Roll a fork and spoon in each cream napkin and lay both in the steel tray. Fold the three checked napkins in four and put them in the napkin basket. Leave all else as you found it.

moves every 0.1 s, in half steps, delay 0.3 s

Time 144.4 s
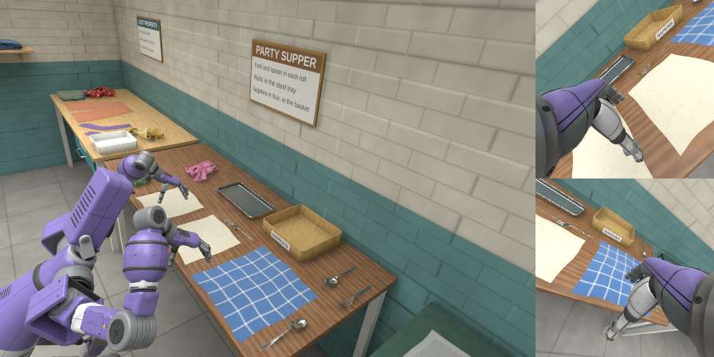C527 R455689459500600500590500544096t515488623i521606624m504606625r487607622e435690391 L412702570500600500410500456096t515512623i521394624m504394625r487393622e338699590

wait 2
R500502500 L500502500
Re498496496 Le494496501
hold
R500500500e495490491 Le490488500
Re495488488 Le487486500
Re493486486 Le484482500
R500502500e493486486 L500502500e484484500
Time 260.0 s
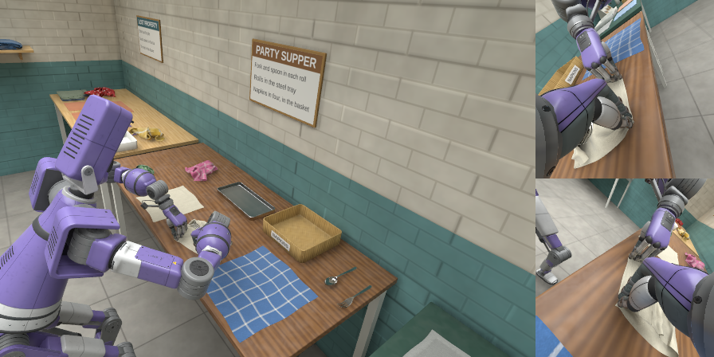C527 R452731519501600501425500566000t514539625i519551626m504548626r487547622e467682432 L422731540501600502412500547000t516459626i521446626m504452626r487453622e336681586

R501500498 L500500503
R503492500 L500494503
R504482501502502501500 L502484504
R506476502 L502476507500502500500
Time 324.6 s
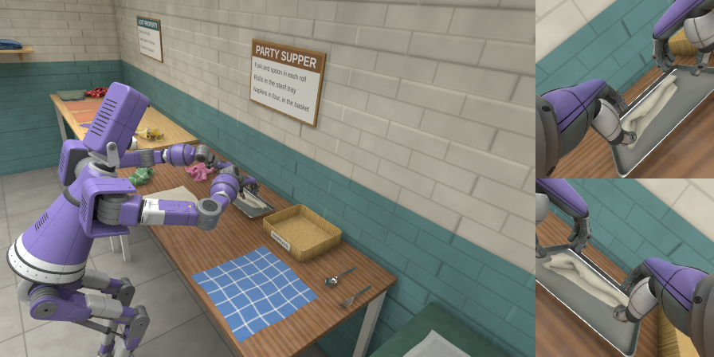C527 R496708604512598517563480575043t515518624i521576625m504575625r488576621e464673503 L468709637519598507410520462046t515484624i521423625m504423625r488422621e362678626

R523480449493502505500 L452484533496506507500e465480518
R524482452493502505500 L455488533496504507500
R523488457493502505500 L459492531498504509500
R518492466 L467496525
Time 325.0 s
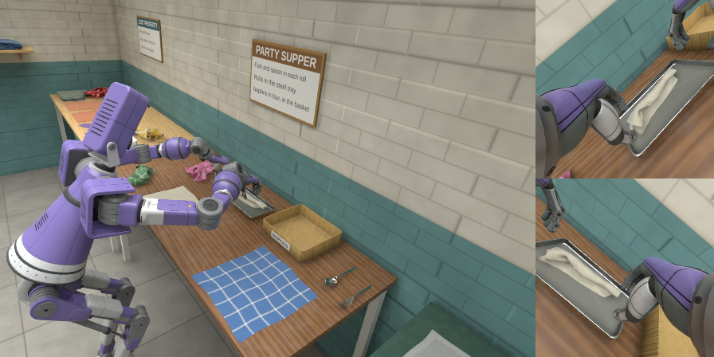C527 R499703594508599511565486575043t515518624i521576625m504575625r488576621e466669496 L458705642513599504407514466046t515484624i521423625m504423625r488422621e355675630

R513494475496500502500 L478498518499502504500
R506498487 L488500508
R504500495 L496500505
hold
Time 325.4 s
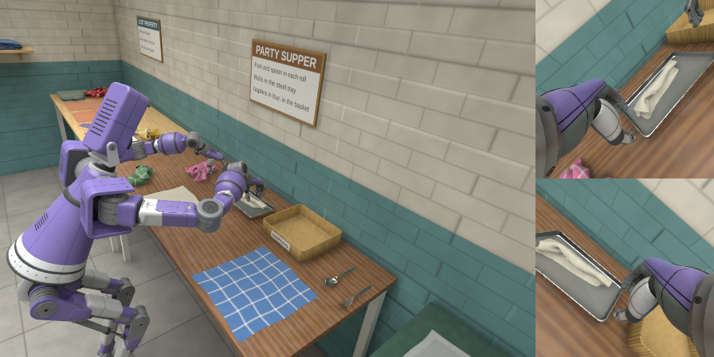C527 R503701586506600507566491575043t515518624i521576625m504575625r488576621e467668492 L450703648509600503406510468046t515484624i521423625m504423625r488422621e350673632

hold
hold
B500498499
B501496498
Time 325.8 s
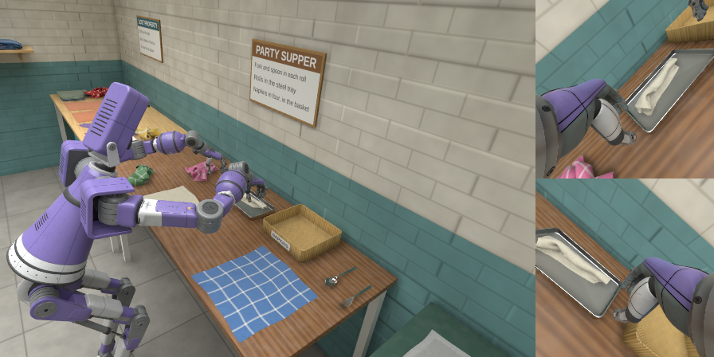C527 R504701585506600506566492575043t515518624i521576625m504575625r488576621e467668491 L449703649508600503406508468046t515484624i521423625m504423625r488422621e350673632

B502494497
B503492496
B504489495
B505486493
B506483492
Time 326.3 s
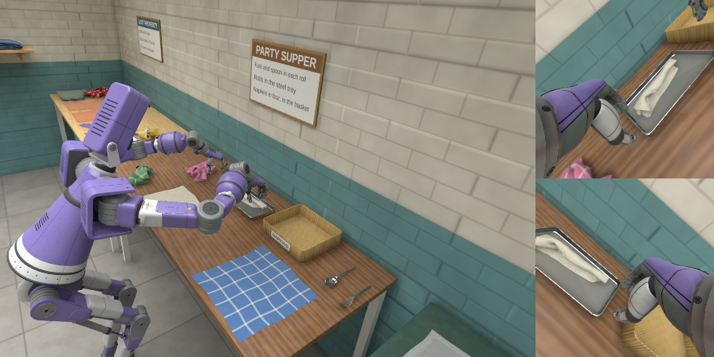C527 R506701583506600506566492574043t515518624i521576625m504575625r488576621e469668489 L452703647508600503405509469046t515484624i521423625m504423625r488422621e353673630

B507481491
B507479490
B508478489
B509475488
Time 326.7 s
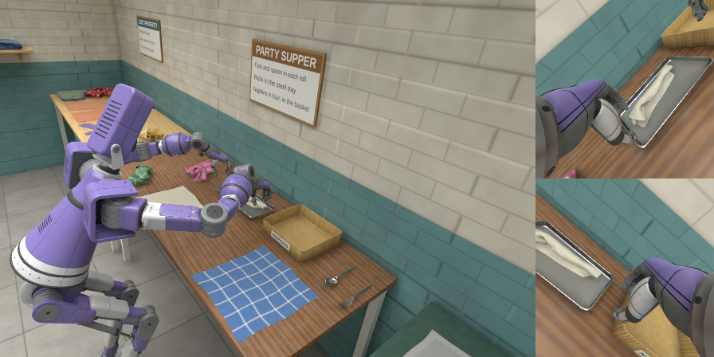C527 R513701576506600506568492573043t515518624i521576625m504575625r488576621e474668482 L460703641508600502405509471046t515484624i521423625m504423625r488422621e362673626

B510473486
B510471486
B511469485
B511467484
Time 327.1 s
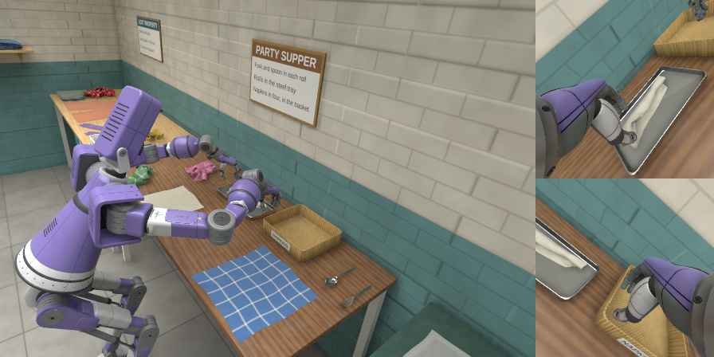C527 R524701565506600506570492571043t515518624i521576625m504575625r488576621e483668472 L473703632508600502404509474046t515484624i521423625m504423625r488422621e375673620

B511466483
B512464482
B513462482
B513462482
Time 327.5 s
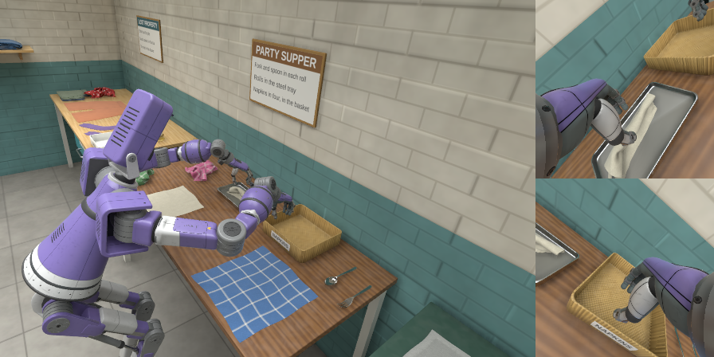C527 R538701549506600506573492567043t515518624i521576625m504575625r488576621e493668458 L491703618508600502403508478046t515484624i521423625m504423625r488422621e392673610

B514460480
B514460480
B514459480
B514459480
